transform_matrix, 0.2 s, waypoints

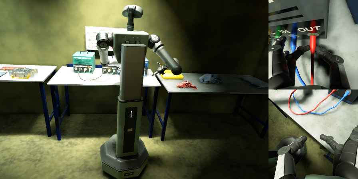R 304 -387 1003, 58 44 -68, 61 -79 1, 35, tips 0 -27 145, 23 101 131, 0 26 147, -23 102 129. L 658 -91 917, 64 1 -77, -35 -89 -30, 11, tips 0 14 144, 23 -77 146, 0 -15 147, -23 -77 145. Base. Camera -1509 385 1669, 87 -26 -41, -25 -96 7
right matrix: 0.540 0.609 0.580 0.304 0.420 -0.793 0.441 -0.387 0.729 0.006 -0.685 1.003; gripper: 0.035; thumb: 0.000 -0.027 0.145; index: 0.023 0.101 0.131; middle: 0.000 0.026 0.147; ring: -0.023 0.102 0.129
left matrix: 0.688 -0.347 0.638 0.658 -0.459 -0.888 0.011 -0.091 0.562 -0.301 -0.770 0.917; gripper: 0.011; thumb: 0.000 0.014 0.144; index: 0.023 -0.077 0.146; middle: 0.000 -0.015 0.147; ring: -0.023 -0.077 0.145
base: 0.000 0.000 0.000

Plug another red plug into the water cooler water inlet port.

right matrix: 0.541 0.609 0.579 0.304 0.419 -0.793 0.442 -0.387 0.729 0.004 -0.685 1.003; index: 0.023 0.103 0.129; middle: 0.000 0.026 0.146
left matrix: 0.685 -0.347 0.641 0.670 -0.458 -0.889 0.008 -0.095 0.567 -0.300 -0.768 0.918; gripper: 0.000; thumb: 0.000 -0.004 0.135; index: 0.023 -0.078 0.146; middle: 0.000 0.015 0.131; ring: -0.023 -0.078 0.145
